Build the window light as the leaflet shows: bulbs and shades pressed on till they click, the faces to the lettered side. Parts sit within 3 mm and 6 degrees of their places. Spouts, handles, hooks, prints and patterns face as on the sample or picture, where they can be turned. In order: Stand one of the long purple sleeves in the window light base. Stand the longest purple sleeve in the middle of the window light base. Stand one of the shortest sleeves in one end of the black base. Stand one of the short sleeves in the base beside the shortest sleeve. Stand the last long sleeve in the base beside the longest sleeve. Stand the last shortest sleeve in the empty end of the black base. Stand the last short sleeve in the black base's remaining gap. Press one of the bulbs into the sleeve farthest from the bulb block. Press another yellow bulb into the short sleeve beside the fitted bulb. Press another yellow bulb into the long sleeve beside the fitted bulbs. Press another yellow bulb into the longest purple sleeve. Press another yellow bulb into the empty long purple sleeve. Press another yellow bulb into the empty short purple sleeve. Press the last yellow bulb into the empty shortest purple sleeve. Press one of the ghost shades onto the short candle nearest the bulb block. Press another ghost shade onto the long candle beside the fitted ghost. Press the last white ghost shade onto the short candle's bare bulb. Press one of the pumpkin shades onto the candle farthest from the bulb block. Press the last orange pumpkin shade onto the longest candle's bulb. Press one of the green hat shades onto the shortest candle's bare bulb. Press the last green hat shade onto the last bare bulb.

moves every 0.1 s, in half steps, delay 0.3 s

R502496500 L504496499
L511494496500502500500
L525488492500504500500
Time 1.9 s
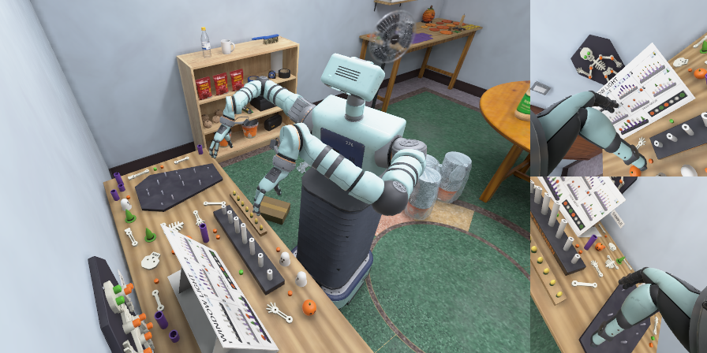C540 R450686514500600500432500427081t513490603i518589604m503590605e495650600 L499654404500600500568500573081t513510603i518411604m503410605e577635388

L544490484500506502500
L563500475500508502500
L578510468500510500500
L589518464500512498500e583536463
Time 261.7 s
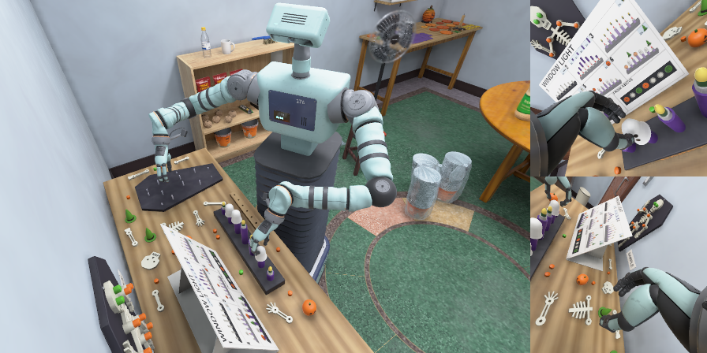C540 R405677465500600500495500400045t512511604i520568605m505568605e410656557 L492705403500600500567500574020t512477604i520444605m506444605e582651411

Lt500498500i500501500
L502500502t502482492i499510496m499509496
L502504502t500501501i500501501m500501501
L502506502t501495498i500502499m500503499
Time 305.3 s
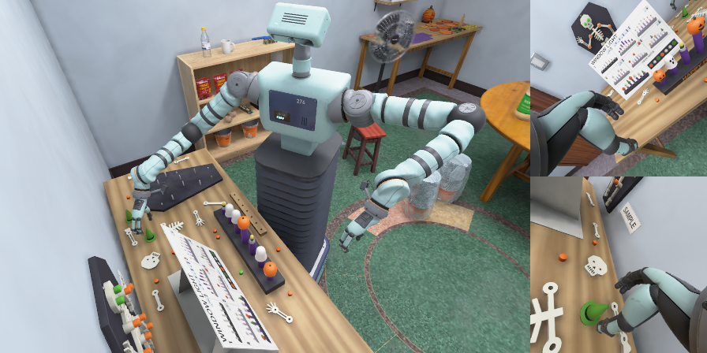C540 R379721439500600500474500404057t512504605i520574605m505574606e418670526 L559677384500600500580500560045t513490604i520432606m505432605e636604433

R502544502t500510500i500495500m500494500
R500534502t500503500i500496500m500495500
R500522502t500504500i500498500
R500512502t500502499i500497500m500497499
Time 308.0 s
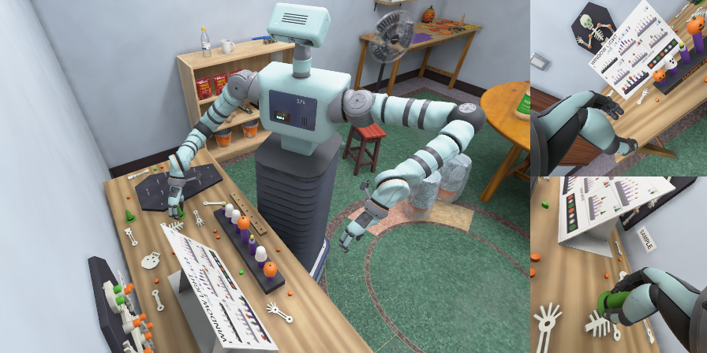C540 R416714453499600500473500404024t513521605i520558605m505558606e427680549 L559677384500600500580500560045t513490604i520432606m505432605e636605433

R596474536
R591480533
R580490529
R559502522
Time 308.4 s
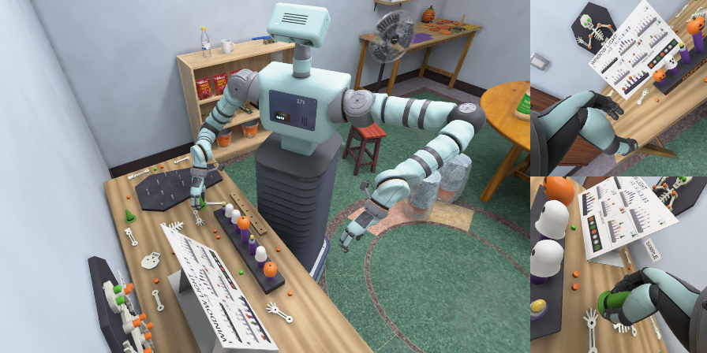C540 R437708460499600500473500404024t513521605i520558605m505558605e435684554 L559677384500600500580500560045t513490604i520432606m505432605e636605433

R533518515
R514522508
R503512504
Rt500502500
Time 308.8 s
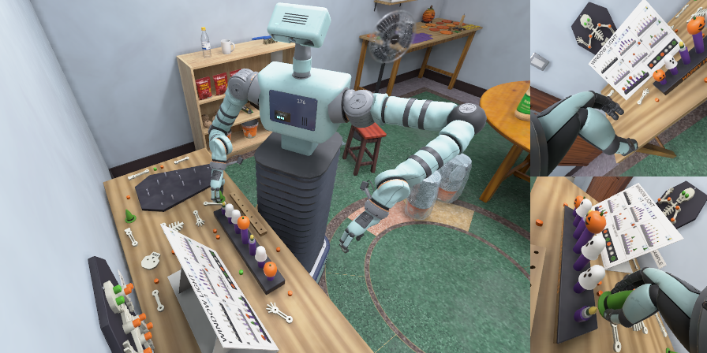C540 R452708465499600500473500404024t512521604i520558605m505558605e442687556 L559677384500600500580500560045t513490604i520432606m505432605e636605432

hold
Rt501502500
hold
hold
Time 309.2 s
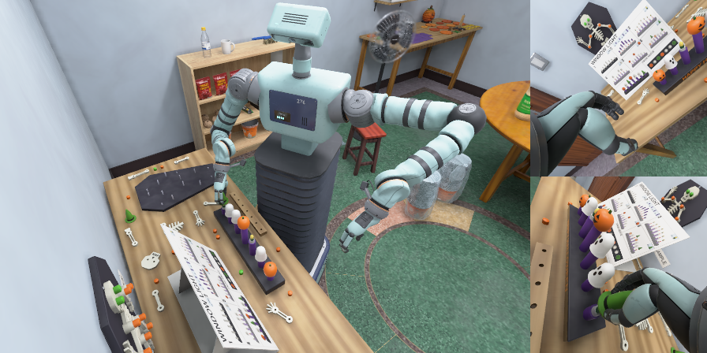C540 R453710466500600501474500404024t512521604i520558605m505558605e442688557 L559677384500600500580500560045t513490604i520432606m505432605e636605432

hold
hold
hold
Rm499498499
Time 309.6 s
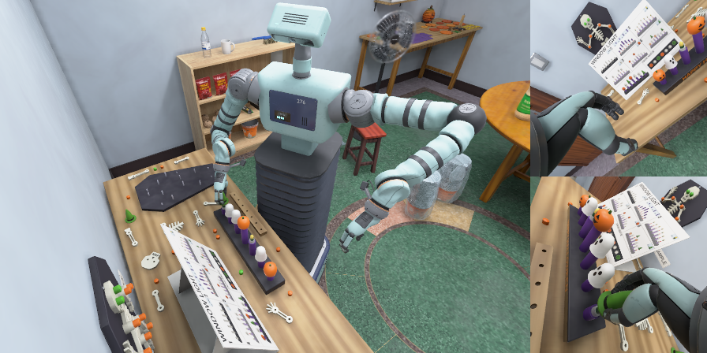C540 R453710466500600501474500404024t513521605i520558605m505557605e442688557 L559677384500600500580500560045t513490604i520432606m505432605e636605432

hold
hold
R499512504t499502499m500498500
R497526505
R497532505
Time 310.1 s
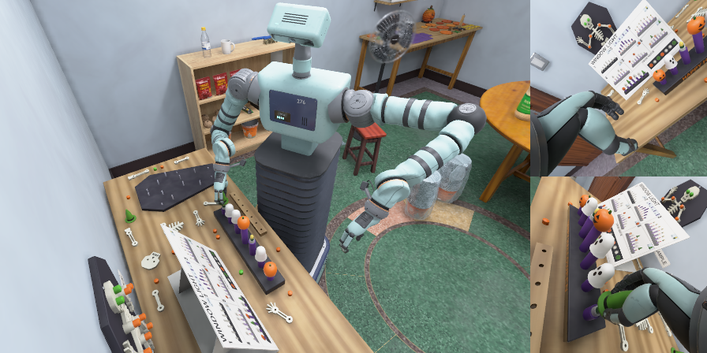C540 R453710466500600501474500404024t513521605i520558605m505557605e442688557 L559677384500600500580500560045t513490604i520432606m505432605e636605432

R499532504
R501528504m501498499
R500524502t500503500
R498522502
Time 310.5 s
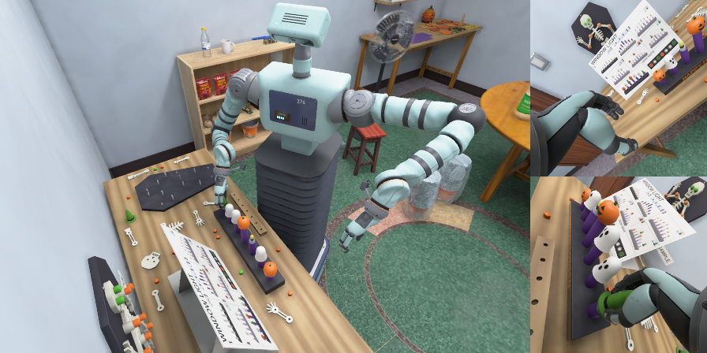C540 R453717466500600501474501404024t513521604i520558605m505557605e443687559 L559677384500600500580500560045t513490604i520432606m505432605e636605432

R498520502
R499522504m500499500
R499528504
R499532506t501505500i500499500m500501502
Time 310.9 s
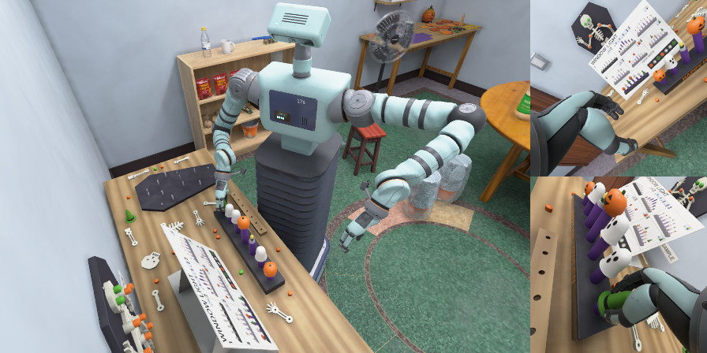C540 R453722466500600500474500404025t512520604i520558605m506556604e444687560 L559677384500600500580500560045t513490604i520432606m505432605e636605432

R497536507t502513497i499494499m500497500
R495500497500500500500t503523493i499488497m500492498
R496500499t504530489i498484496m499488497
Ri498487496
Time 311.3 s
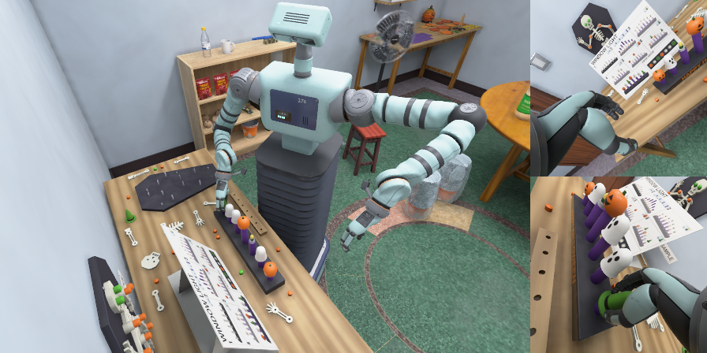C540 R453722466499600499474499404025t512520604i520558605m505557603e444687561 L560677385499600500580500560045t513490604i520432606m505432605e636605432

Rt504530488m499489496
hold
Rt503529488
R496500501
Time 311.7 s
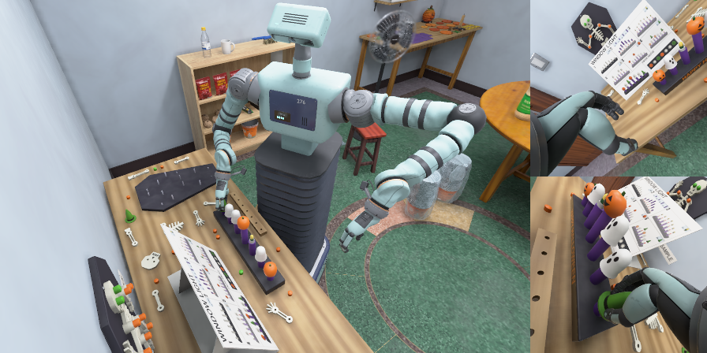C540 R453721466499600499474498404020t512522604i520555605m504555604e444687561 L559677384500600500580500560045t513490604i520432606m505432605e636605432

R498498502
Rt503527490
R498490500502500498500t502519494i499493498m501493498
R498476500504500497500t501512497i500497499m501496499
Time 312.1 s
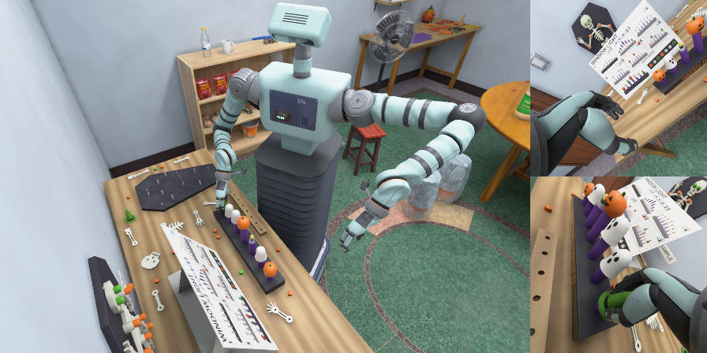C540 R453721466499600499474499404020t512523604i520555605m504556604e444687561 L559677384500600500580500560045t513490604i520432606m505432605e636605432

R498462500t500508498i500498500m501497499
R500454500t500504499i500499500m500498499
R502456500t499501499i500501500
R500464500t499501500i500499500m500498500
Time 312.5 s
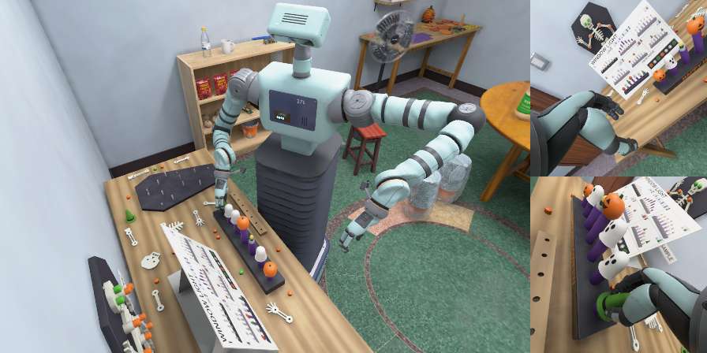C540 R452717466500600501474501404018t512525604i520555605m505556605e443687559 L559677384500600500580500560045t513490604i520432606m505432605e636605433

R500480500t500496501i500503500m500502501
R500492502t501495501m500503501
hold
hold
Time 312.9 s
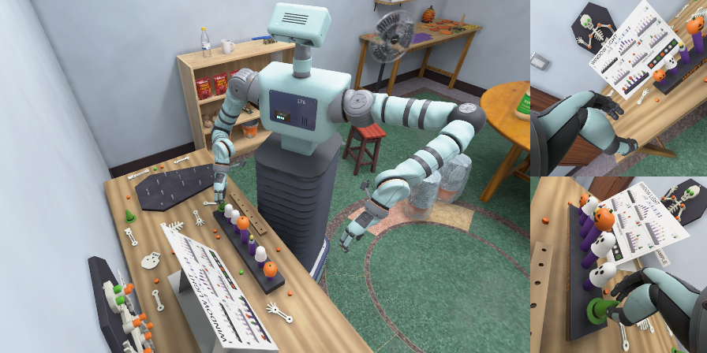C540 R453711466500600501474501404016t512526603i520554605m505554604e443688557 L559677384500600500580500560045t513490604i520432606m505432605e636605432

hold
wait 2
R498482500t500494500i500506500m500506500
R494466503500502500500t500488500i500512500m500512500
R474468513500508500500t500483500i500516500m500516500
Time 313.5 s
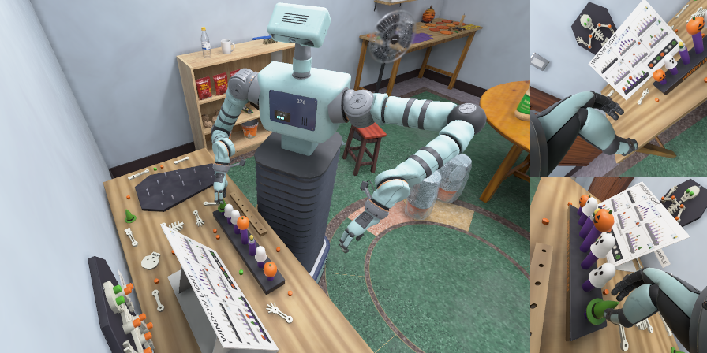C540 R453710466500600501474501404023t513522604i520557605m505557605e443688557 L559677384500600500580500560045t513490604i520432606m505432605e636605432

R449478523500514500500
R429494533500520500500i500507500
R415508537500524500500t500497500
R412514540500526500500
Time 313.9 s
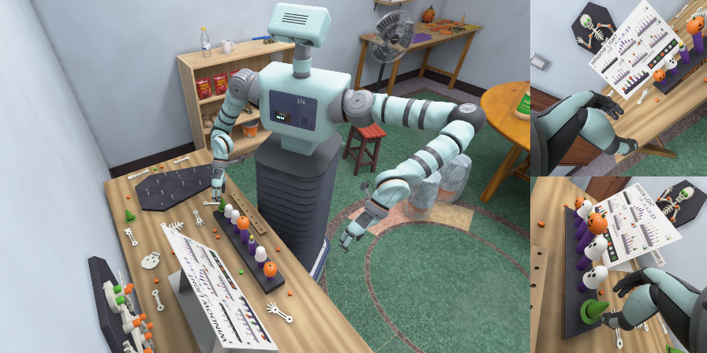C540 R449705467500600501470501405049t513509604i520570605m505570605e441687558 L559677384500600500580500560045t513490604i520432606m505432605e636605432

R410514540500526500500
R410514540500524502500
R410514540500524502500
R410514540500524502500
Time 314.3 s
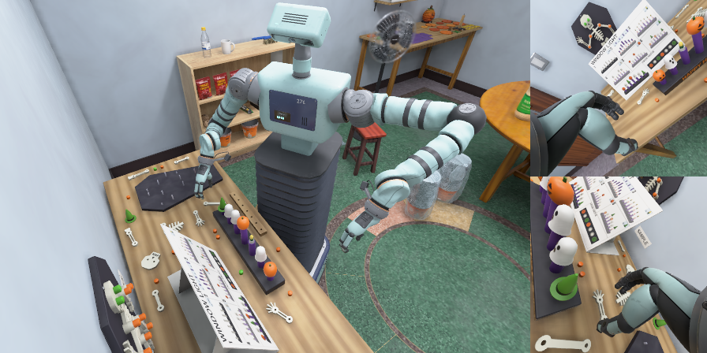C540 R430707475501600501453501412058t513504604i520574605m505574605e438681568 L559677384500600500580500560045t513490604i520432606m505432605e636605432

R413514538500524502500
R425516534500522502500
R438518527498518502500
R457520520498514502500
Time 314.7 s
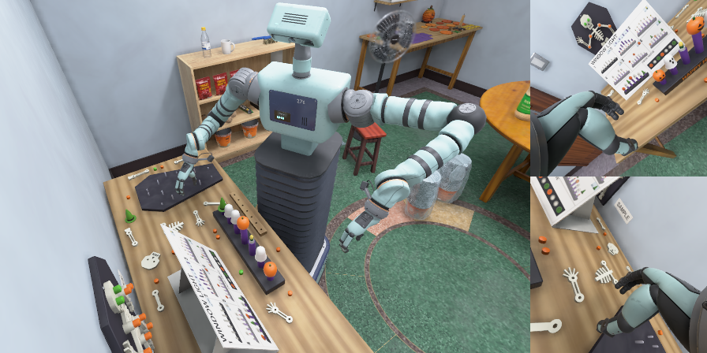C540 R410711483501600501438501422058t513504604i520574605m505574605e437677574 L559677384500600500580500560045t513490604i520432606m505432605e636605432

R476520512500510500500
R491512506
R498502502
R500498502
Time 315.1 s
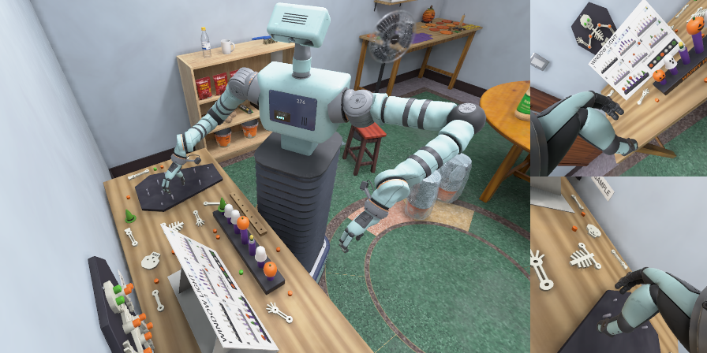C540 R398715488500600500429500430058t513504604i520574605m505574605e437677575 L559677384500600500580500560045t513490604i520432606m505432605e636605432

hold
B500500501
B499500510
B498500527
B498500544
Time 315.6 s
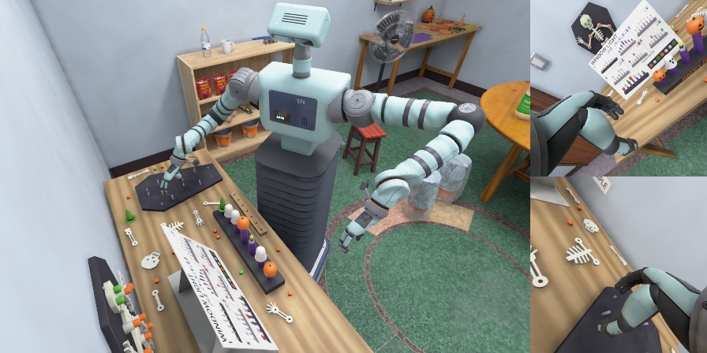C540 R397717489501600500428501431058t513504604i520574605m505574605e437677575 L559677384500600500580500560045t513490604i520432606m505432605e636605433

B497500554
B497500558
B497500555
B497500544
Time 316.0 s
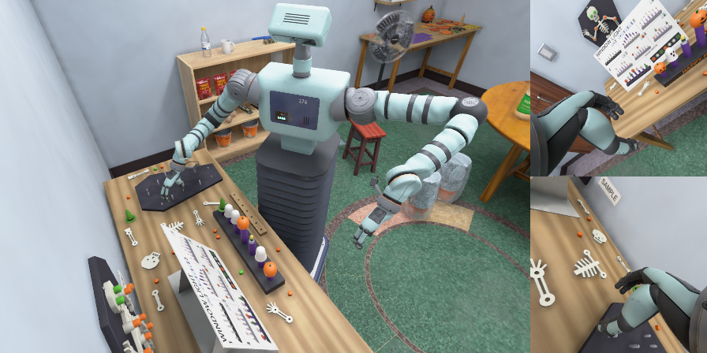C540 R402717474501600500436501423058t513504604i520574605m505574605e432677564 L575677389500600500572500569045t513490604i520432606m505432605e646605447

B498500528
hold
hold
hold
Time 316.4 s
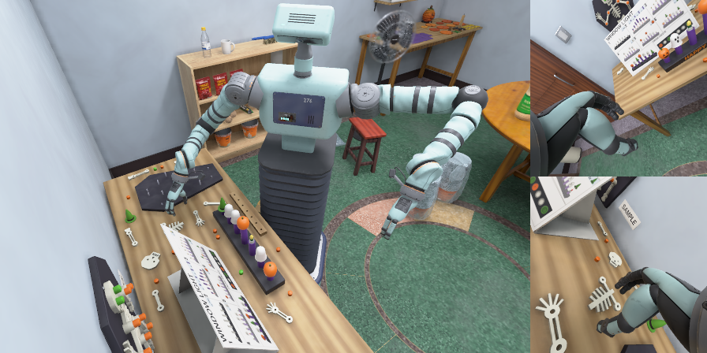C540 R409717458500600501447501415058t513504604i520574605m505574605e427677551 L593677398499600500562500578045t513490604i520432606m505432605e655605464

hold
hold
hold
R490486504
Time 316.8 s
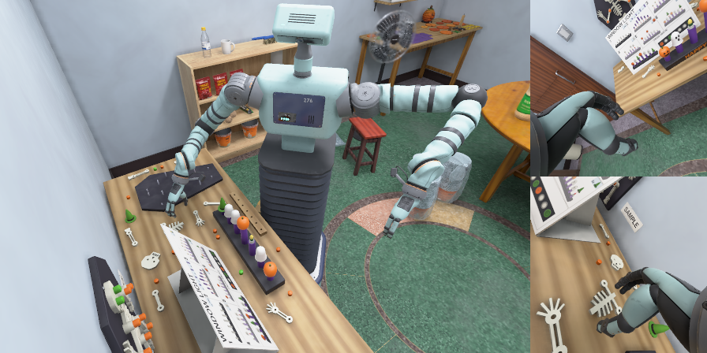C540 R409717457501600501448501415058t513504604i520574605m505574605e426677551 L593677397500600500562500579045t513490604i520432606m505432605e655605464

R476478504498498500500
R457482508498496500500
R439488509500494500500
R423492511500492500500
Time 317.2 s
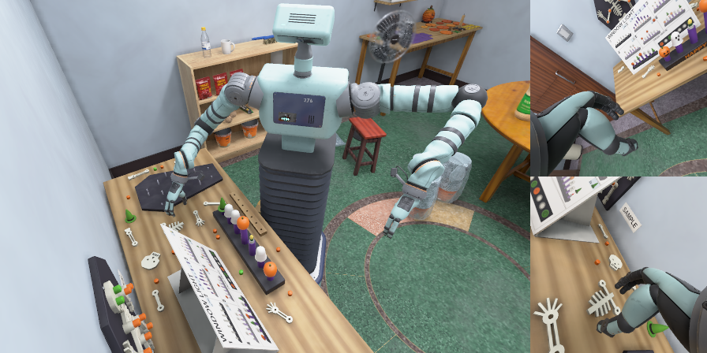C540 R407715458500600500448500414058t513504604i520574605m505574605e425675551 L593677398500600500562500578045t513490604i520432606m505432605e655605464

R411496512500492500500
R405498513500494502500
R405496515498494502500
R405496515498492500500e475474484
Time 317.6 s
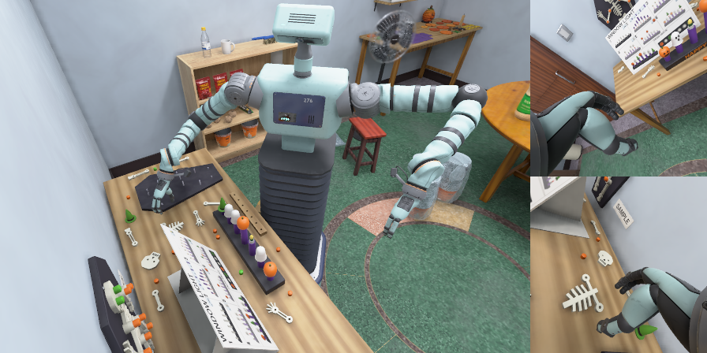C540 R391714460501600500453501412058t513504604i520574605m505574605e418668552 L593677398500600500562500578045t513490604i520432606m505432605e655605464

R405498513500492500500e477480474
R407498512500494502500e478484465
R411498514500494502500e481490461
R423506511500494502500
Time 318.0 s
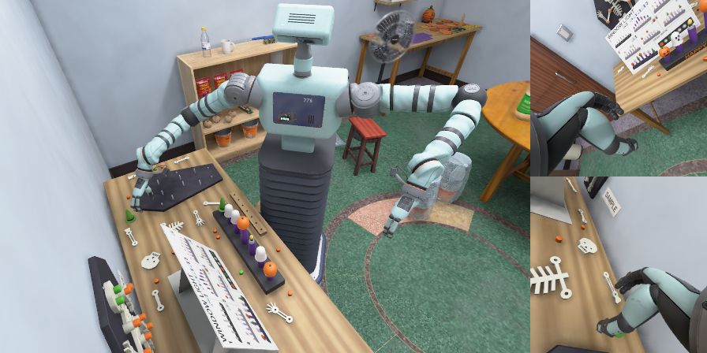C540 R369714462501600500458500409058t513504604i520574605m505574605e412662548 L593677398500600500562500578045t513490604i520432606m505432605e655605464

R437514509500494502500
R465520506500496502500
R488524502
R498516502
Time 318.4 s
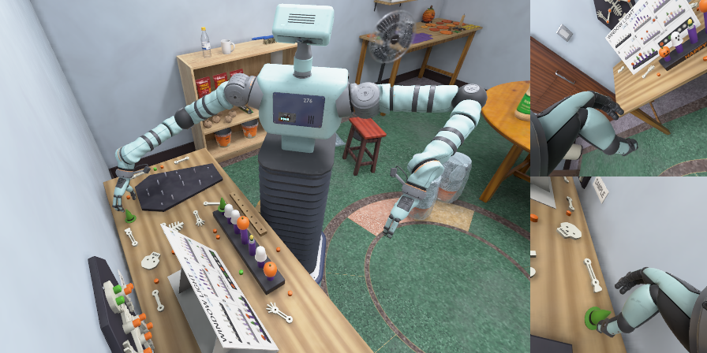C540 R352716465501600500462500407058t513504604i520574605m505574605e408660538 L592677397500600500562500578045t513490604i520432606m505432605e655605464

hold
hold
hold
hold
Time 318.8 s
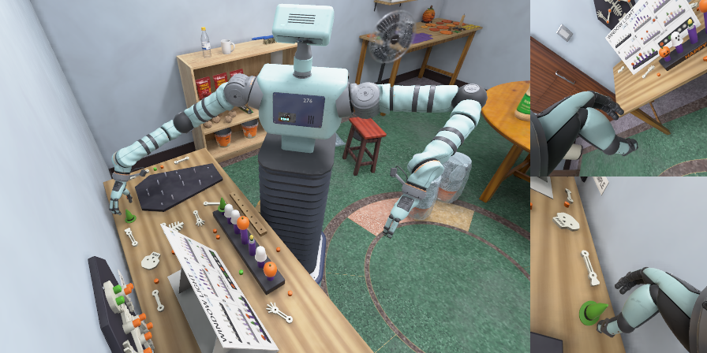C540 R350720465500600500463500407058t513504604i520574605m505574605e409662536 L592677398500600500562500578045t513490604i520432606m505432605e655605464

hold
R504496499
hold
hold
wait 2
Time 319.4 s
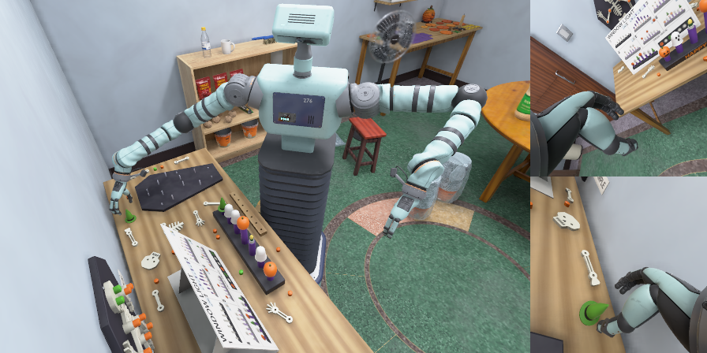C540 R350720465500600500463500407058t513504604i520574605m505574605e409662536 L592677397500600500562500578045t513490604i520432606m505432605e655605464

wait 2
R500516502t500507500i500494500m500494500
R501536504500498500500t500513500i500488500m500489500
R500546502t500513500i500487500m500488500
R500548502t500512500i500488500m500488500
R502544502t500501500i500499500m500499500
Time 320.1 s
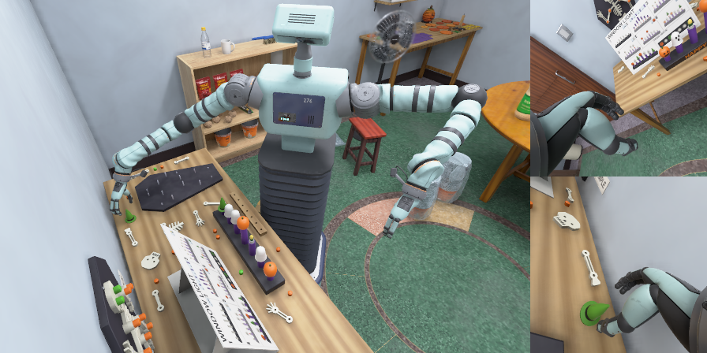C540 R350723465500600500463500407052t513507604i520572605m505571605e410664534 L593677398500600500562500578045t513490604i520432606m505432605e655605464

R502534502t500506499i500498499m500497499
R502522502t500501500i500498500m500497500
R500510502t500503500
R500502502t500502500i500499500m500499500
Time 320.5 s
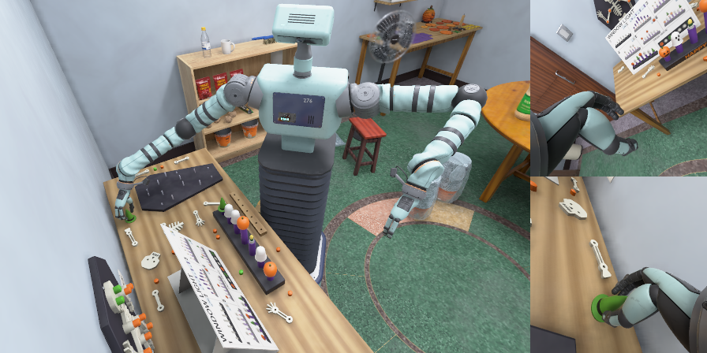C540 R350733465500600500464500407031t513518604i520561605m505561605e412668528 L592677397500600500562500578045t513490604i520432606m505432605e655605464

Rt500501500i500499500m500499500
Rt500502500i500499500m500498500
Rt501507499i500496500m500496499
Rt501511497i499495499m500494498
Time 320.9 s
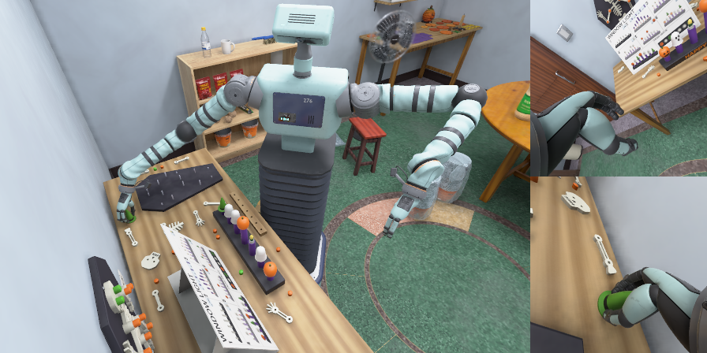C540 R350736465500600500464500407025t513520604i520558605m505558605e412668527 L593677398500600500562500578045t513490604i520432606m505432605e655605464

hold
R500496502t500509498i499495499m500495499
R502482502
R504464499t500509498i500494499m500495499
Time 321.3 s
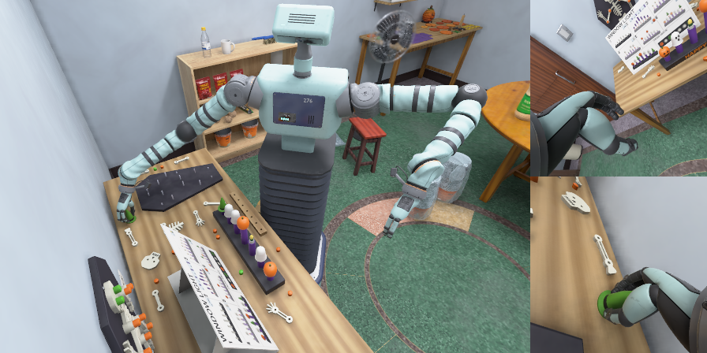C540 R350736465500600500464500407022t513522604i520557605m505556605e412668527 L593677398500600500562500578045t513490604i520432606m505432605e655605464

R515446495t500508499i500495499
R535436490t500506499i500497499m500497499
R558436482t500505499m500498499
R575440475t500504499i500499499
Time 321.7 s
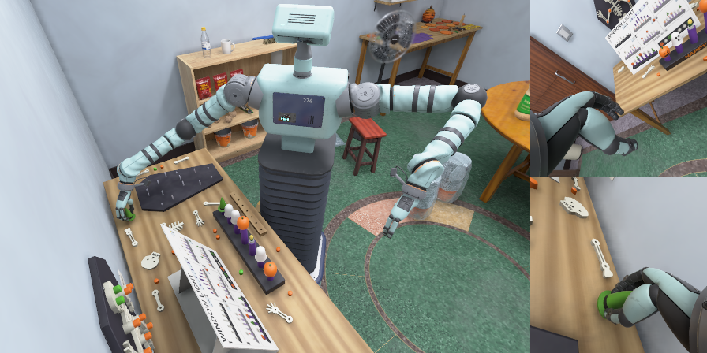C540 R351729464500600500463500407022t513522604i520556605m505556605e411666532 L592677397500600500562500578045t513490604i520432606m505432605e655605464

R584448469t500503500i500499500m500499500
R590454468t500502500
R592456468m500499500
R592458468e507506505
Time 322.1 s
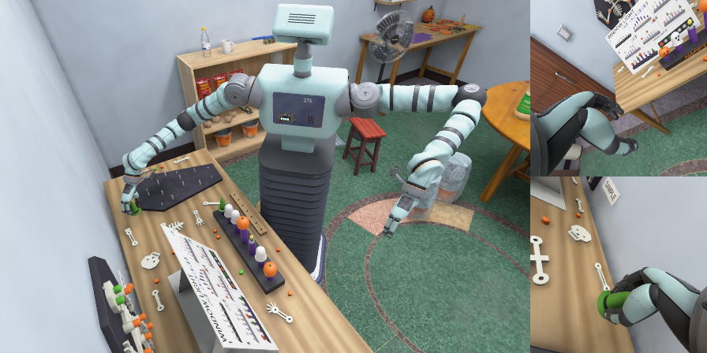C540 R364718460499600500463500407023t512521604i520557605m505556605e410663541 L593677398500600500562500578045t513490604i520432606m505432605e655605464

R591460466t501502500i500499500
R593462465m500499500
R594464467
R594466467
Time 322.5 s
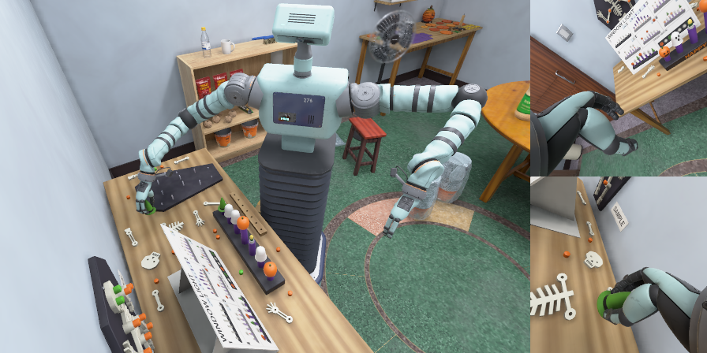C540 R386708451499600500463500407024t512521605i520557605m505557605e411663544 L593677397500600500562500578045t513490604i520432606m505432605e655604464

R593468465t500501499
R593470465500500498500
R594472467e512526451
R594472467e516530442
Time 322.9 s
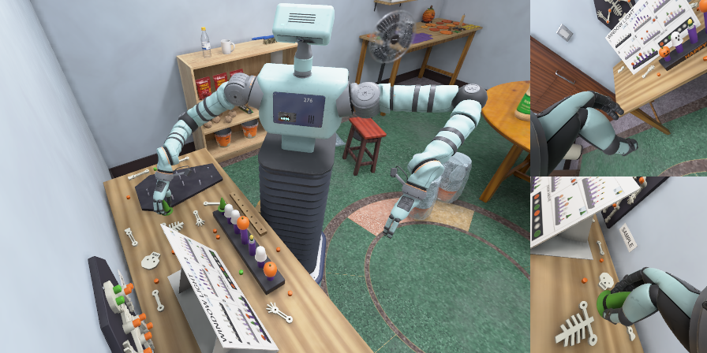C540 R407701443499600500463500407024t513521605i520557606m505557606e412666539 L593677397500600500562500578045t513490604i520432606m505432605e655605464

R594474467
R595476465
R595478465
R596480467
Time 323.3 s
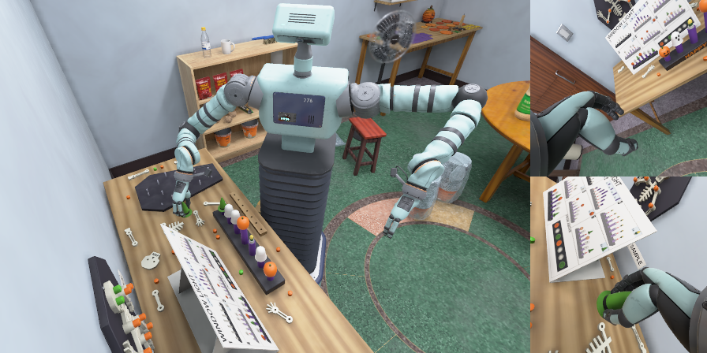C540 R425696437500600500463500407024t513520604i520557605m505556606e414670530 L593677397500600500562500578045t513490604i520432606m505432605e655605464

R594482467
R596484467
R596486467
R595490465
